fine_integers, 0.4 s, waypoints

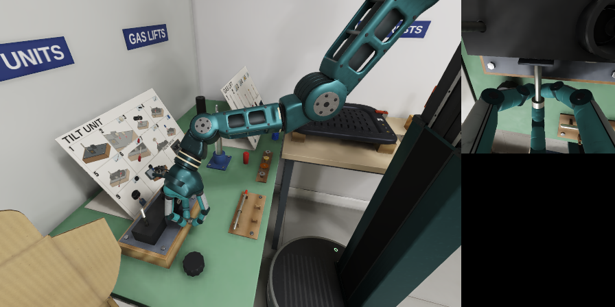R 531 183 75, 0 18 -98, -60 -79 -14, 13, tips 0 -11 151, 9 5 151, -19 11 151. Base. Camera 355 516 529, 14 -81 -57, -99 -16 -1
53062,18267,7458,-28157,9417,809,1281,0,-1101,15144,924,533,15127,-1943,1122,15102,0,0,0

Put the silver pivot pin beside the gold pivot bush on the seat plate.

54766,18040,7423,-28148,9429,812,0,0,-1198,15143,919,531,15217,-1860,1132,15107,-9,0,3
